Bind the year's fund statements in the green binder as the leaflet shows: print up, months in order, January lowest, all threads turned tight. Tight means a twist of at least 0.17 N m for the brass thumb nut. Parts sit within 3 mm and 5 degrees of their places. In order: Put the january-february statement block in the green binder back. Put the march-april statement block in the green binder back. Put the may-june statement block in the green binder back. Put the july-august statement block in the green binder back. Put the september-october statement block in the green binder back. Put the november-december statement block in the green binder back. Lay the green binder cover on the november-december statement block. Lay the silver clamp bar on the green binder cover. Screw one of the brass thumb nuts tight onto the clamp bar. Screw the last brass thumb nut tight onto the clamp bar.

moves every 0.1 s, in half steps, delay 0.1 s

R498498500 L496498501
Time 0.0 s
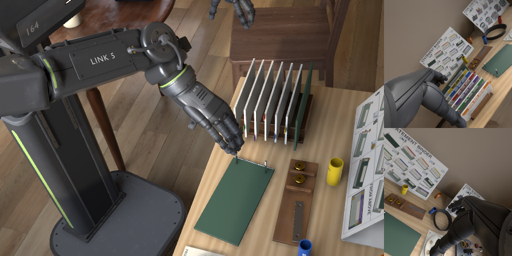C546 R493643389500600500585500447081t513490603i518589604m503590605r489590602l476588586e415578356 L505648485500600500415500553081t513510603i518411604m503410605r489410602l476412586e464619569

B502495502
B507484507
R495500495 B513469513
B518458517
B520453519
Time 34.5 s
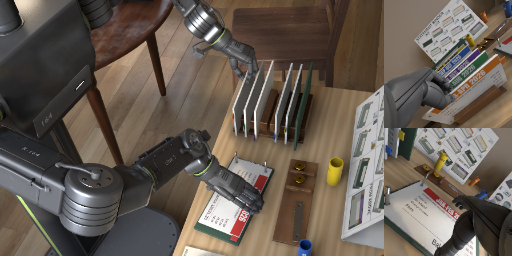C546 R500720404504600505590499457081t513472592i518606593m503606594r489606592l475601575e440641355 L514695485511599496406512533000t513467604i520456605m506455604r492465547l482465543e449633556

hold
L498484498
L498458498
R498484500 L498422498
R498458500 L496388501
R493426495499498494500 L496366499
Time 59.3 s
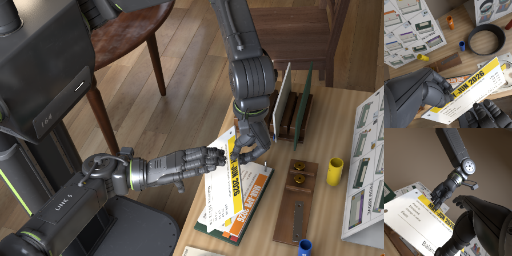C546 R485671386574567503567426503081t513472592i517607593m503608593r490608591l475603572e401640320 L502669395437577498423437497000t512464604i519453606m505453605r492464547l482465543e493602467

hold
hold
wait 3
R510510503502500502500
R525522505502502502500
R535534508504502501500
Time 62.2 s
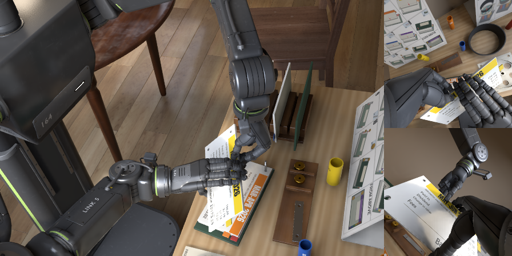C546 R496680388574567503568426499081t514481598i517597599m503595601r490595600l476590584e408646325 L503669395437577498423437497000t512464604i519453606m505453605r492464547l482465543e493602467

Rr500495501 Lt501492497i500505498m500504498
Rt498504501 Lt500501500i500499500m501500500
Lm503498500
Rt498504501m501498501r500497501 Lt500501500i499499500m501498500
Lt500502500i499498500m501498500
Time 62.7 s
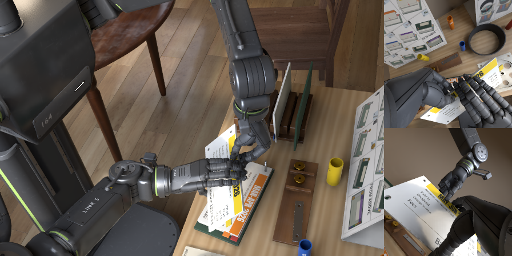C546 R495680388574567503567426499081t514482599i517597600m503595601r489595600l476588585e408647325 L503669395437577498423437497003t512466604i519451606m504451606r492464547l482465543e493602467

Lt500506500i499496499m500496499r500500501l500500501
Li500497499m500496499r500502503l501502502
Lt501505500i501498499r500501505l500501504
Rt497502501m500498501r501496501 Li501500500r500501503l500501503
R498498502502502502500 L500496502i501501500m501501500r500500502
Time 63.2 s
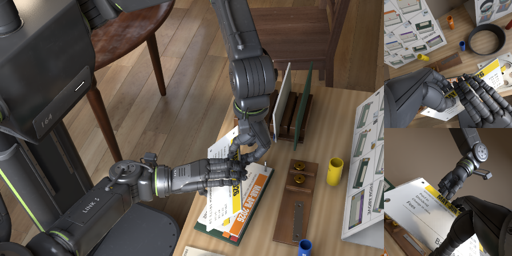C546 R496680388574568503568426499081t513482599i517597600m503595602r490595600l476588585e408647325 L502669395437577498423437497014t512473604i519447605m505446605r492466551l482467546e493602467

R501502506503504506500 L514480502m501502500r500500502l500500501e493486491
R502508512504506512500 L529464508500500498500l500500501e489476495
R504514518505510520500e534490516 L539460539499504490500r500500502l500500501e493466527
R505518522506514528500 L540470577497508480500r500500502l500500501e497462571
R507520525506516531500t500504501m500499500r500498501 L533488613496512470500r500500502l501500502e500466609
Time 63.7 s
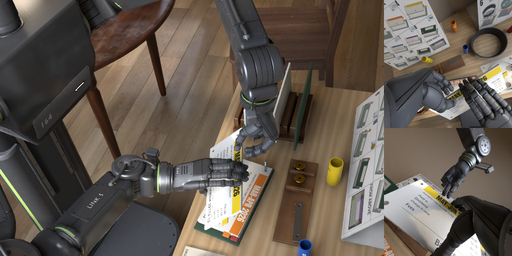C546 R496682389569573502573431494081t512480598i517596600m503594602r490594600l476588585e411646327 L507665398439579498421439498013t513473604i520448605m506447605r492466554l482467548e492599468

R508520529506518533500 L523504632496516466500e499478631
R506520529507518535500 L518514639495518464500
R506520528507518535500t499502500r500496502 L514518639495518464500l500500501
R507520525507518535500 L512520638493518465500e484528653
R507522525506518533500r500495502 L512522638493516465500e476550658
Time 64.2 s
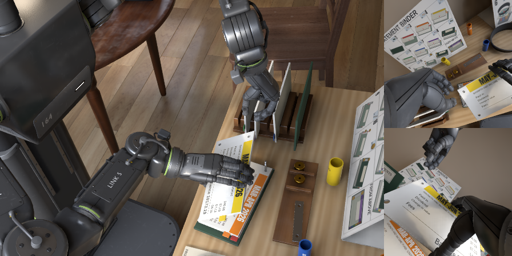C546 R497687395549587499585451481081t514481598i517596600m503595602r490595600l476588585e420645333 L513667424460591501409460509013t513473604i520448605m506448605r492466555l482467550e491594494

R507522525506518533500r500494502 L512522638495516462500e467572662
R507522525506518533500e546484540 L512522640495516462500e450588660
R507522525508518533500e548472542 L512522638495516462500e434606658
R507522525509518535500e548462544 L510522636495518464500e413618650
R507524523509518535500e546462546 L512522638495516462500e391622639
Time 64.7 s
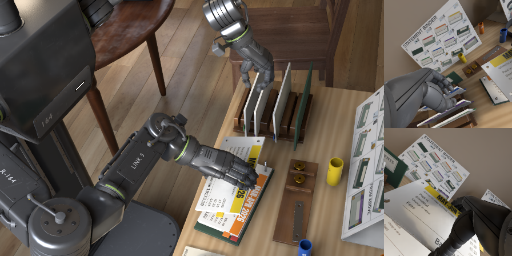C546 R499693400527596499591474468081t514481598i517596600m503595602r490594600l476588585e429643341 L517672453485599499403485522013t513473604i520448605m506448605r492466555l482467550e483608528

R507528523506518533500t497502501r501494502e545464549 L512526638495516464500
R505542522506516531500e541468549 L511538634495514464500
R505554520506514528500e539474553 L509552620498512470500
R502560512504510518500e527494541 L505564582499508478500e413546542
R501556504e516510528 L502568544e462510517
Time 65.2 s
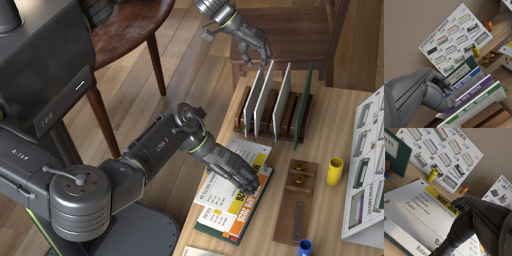C546 R499702405504600501590497456081t513481599i517596600m503595602r490594600l476588585e438636350 L521679479508600496406509532013t513473604i520448605m506448605r492466555l482467550e458631552

R498538500 L498550514
R498520498 L498528502
R498504498500500500500
hold
R498498500
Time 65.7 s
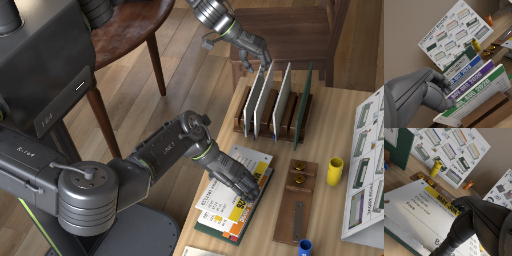C546 R500708405502600502589499455081t513481599i517596600m503595602r490594600l476588585e440637354 L521687483512599496407513533013t513473604i520448605m506448605r492466555l482467550e453633555

hold
hold
hold
R496498497 L496496497
L495496495
hold
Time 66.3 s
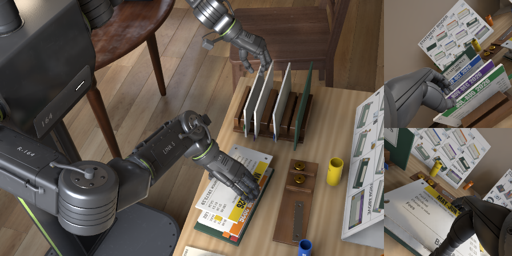C546 R500708405502600502589499455081t513481599i517596600m503595602r490594600l476588585e440637354 L521687483512599496406513533013t513473604i520448605m506448605r492466555l482467550e453633555

hold
hold
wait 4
R498504498504498498500i501492503r500494502 L496516501
R498512498505498495500 L496530501
R498516498505498493500 L496536501
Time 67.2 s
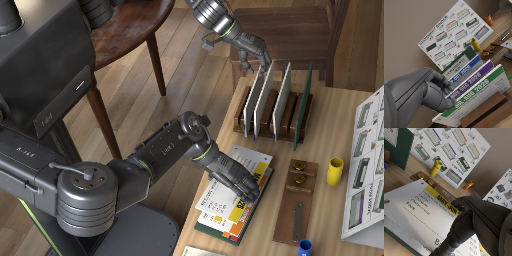C546 R500708405502600503590499455081t513481599i518596600m503595602r490594600l476588585e440637353 L521688483512599496406513533013t513473604i520448605m506448605r492466555l482467550e453632555

R498518498503498496500 L494532501
R498518498 L494526501
R498518498 L494522501
L494514501
hold
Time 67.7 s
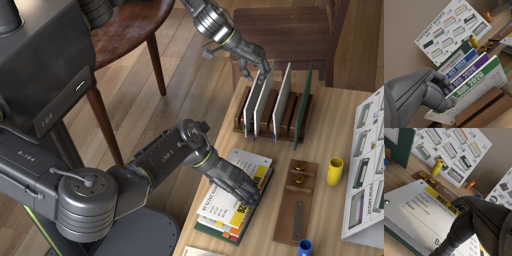C546 R500712404504600504590498456081t513481599i518596600m503595602r490594600l476588585e439640353 L521695483512599496406513533013t513473604i520448605m506448605r492466555l482467550e455632554

hold
hold
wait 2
R498504498 Lt500497501i500505500m500504501
R498510498
R498516498 Lt500496500i500506500m500505500
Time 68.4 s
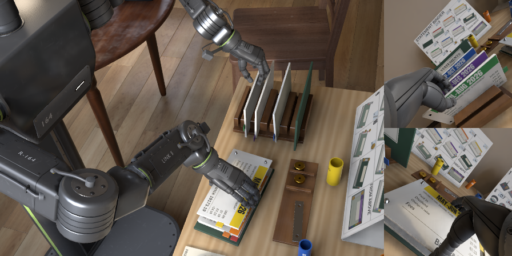C546 R500713404504600504590498456081t513481599i518596600m503595602r490594600l476588585e439641353 L520695483512599496406513533010t513472605i520450606m506450606r492466555l482467550e455632554

R496520499 Lt500494500i500506500m500506500
R498522498 Lt500494500i500506500m500506500
R498522500 Lt500499499i500502499m500502499
R498518500 Lt501486494i498507496m499506496r500500499l500500499
R498514500t499503501i499492503 L498500500t503473486i496513493m498511492r500500497l500500498
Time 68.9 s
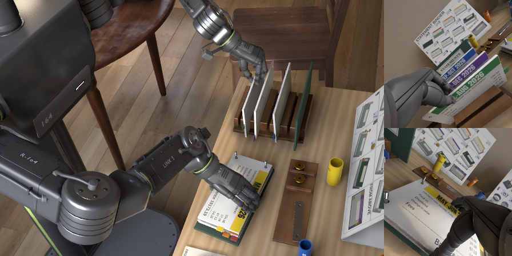C546 R500718404504600504590498456081t513481599i518596600m503595602r490594600l476588585e438644354 L520695483512599496406513533002t513470605i520456606m506455606r492466555l482467550e455632554

R498508498 Lt505466480i495516491m498515491
Lt505468481r500500498l501500498
Li495517491m501515491r500500498l501499498
Lt505469482i494517491r500500498
Lr500500498l500500498
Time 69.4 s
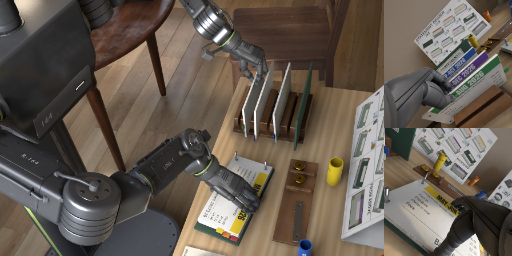C546 R500719404504600504590498456081t514481598i517596600m503595602r490594600l476588585e438645354 L520695483512599496406513533000t513467604i522456605m505455605r492466552l483466547e455632554

hold
Lr500500498l500500498
Rt497503501
hold
Lr499499498l500499499
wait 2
Rt500502501i500496501m500499500r500497501
Rt501500500i500500501m500499500r500500501
Rt500499499i500501499m500501499r500501499l500501499
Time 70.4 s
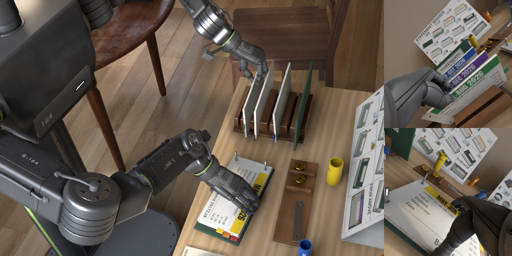C546 R500720404504600504590498456081t514480598i517596600m503595602r490594600l476588585e438645354 L520695483512599496406513533000t513467604i521456605m505455605r491465548l482465544e455632554

Rt498498499i500501499m500502499r500501499l500502499
Rt499498498i500501498m500503498r500502498l500503498
Rt498497498i500503498m500503498r500503498l500503498
Rt499493494i500508494m500509494r500510493l499511491
Rt500494495i500508494m500509494r500508494l499510491
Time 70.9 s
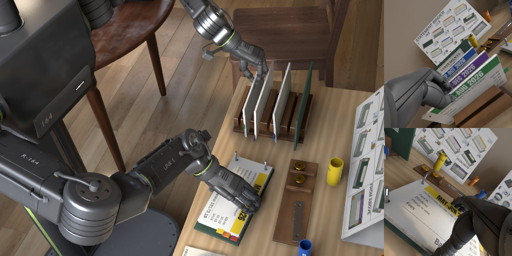C546 R500720404504600505590498456081t513477596i517599598m503598600r490597598l476591583e438645354 L520695483512599496406513533000t513467604i521456605m505455605r491465548l482465544e455632554

Rr500507494l499508492
Rt500500499m500503498r500504497 Li495518490r500499499l500500499
Rr500503498
hold
L498482498
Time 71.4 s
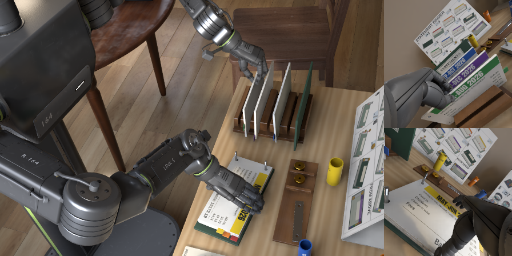C546 R500720404505600505590498456081t513471591i517607592m503607594r490607591l475601575e438645354 L520695483512599496406513533000t512467604i519455605m505455605r491464547l482465543e455632554

L498458498
R496484501e504488501 L498422498
R496458501e503472494 L496390501
R493428495499498494500e500456482 L496368499500500502500
R486402488496492482500e489442463 L496356497
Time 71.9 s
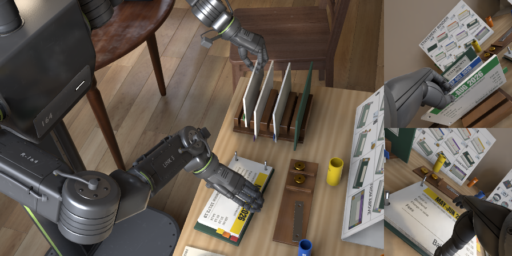C546 R500716404505600505590498456081t513472591i517607592m503607594r490608591l475601574e438644354 L520683483512599496406513533000t512467604i519455605m505455605r491464547l482465543e452632555

R477396479492486473500e477440449 L492370473501498508500
R470404472489480465500e468448444 L486402435502494516500
R466418468489478459500e460462441 L479442398505490526500
R465428466488476457500e454470439 L475476372506486533500
R465432466488476457500e452474444 L474498360507484537500t504470483r500499500
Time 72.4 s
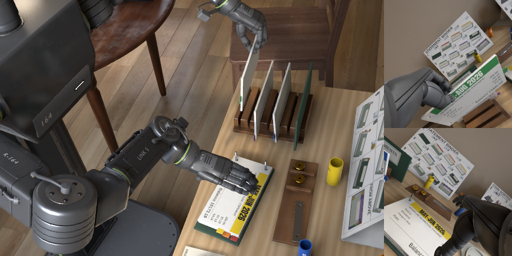C546 R496697400526597500591476467081t513472591i517607592m503607594r490608590l475602574e434633344 L518662473502600497405503530000t512467604i519455605m505455605r491464547l482465543e461628551

R465432466488476457500e449478446 L471508357507484537500
R465434466488476457500e445482447 L469512357505484538500e607418361
R463432466488476455500e438484445 L469512357505484538500e589408345
R463434466488476455500e430498444 L472512358505482538500e568404338
R463434466488474455500e418512442 L474512358507482537500e551412332
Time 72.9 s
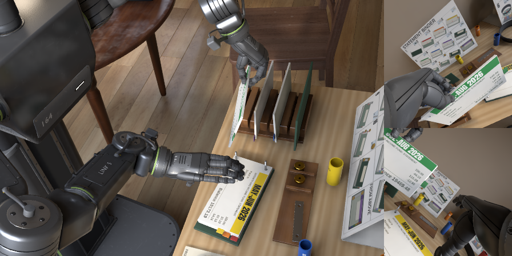C546 R490683393554584499583447486081t513472591i517607592m503607594r490608590l475602574e423628332 L512665443475597501405475518000t512467604i519455605m505455605r492464547l482465543e485611526

R468438468489476459500e416514446 L474512358505482538500e539440332
R472446469489480463500e424508455 L474512358505482538500e529468335
R477458479492486473500 L472514358505482538500e518484340
R486476488 L472516358503484538500e510502341
R494488497497496492500 L473514366502486534500e501514351
